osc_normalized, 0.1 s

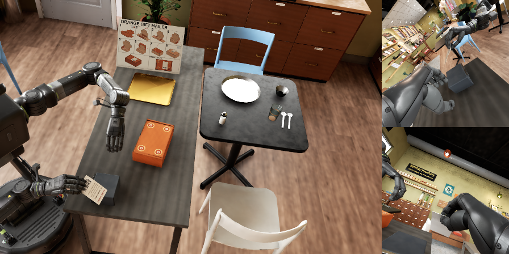R 506 103 186, 59 69 -41, 42 17 89, 0, tips 15 42 124, 20 54 125, 4 54 125, -12 54 121, -28 51 109. L 448 326 177, 14 -20 -97, -56 79 -24, 49, tips 15 -15 124, 21 -79 126, 4 -79 125, -12 -80 121, -28 -81 109. Base. Camera 1167 -303 1385, -32 59 -74, 80 59 13

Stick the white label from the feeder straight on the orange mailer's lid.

[0.075, -0.128, 0.009, -0.006, 0.003, -0.080, 1.00, 0.000, 0.000, 0.000, 0.000, 0.000, 0.000, 0.000, 0.000, 0.000, 0.000, 0.000, 0.000, 0.000, 0.000, 0.000, 0.000, 0.000, 0.000, 0.000, 0.000, 0.000, -0.02, 0.000, 0.000, 0.000, 0.000, 0.000, 0.000, 0.000, 0.000, 0.000, 0.000, 0.000, 0.000, 0.000, 0.000, 0.000, 0.000, 0.000, 0.000]
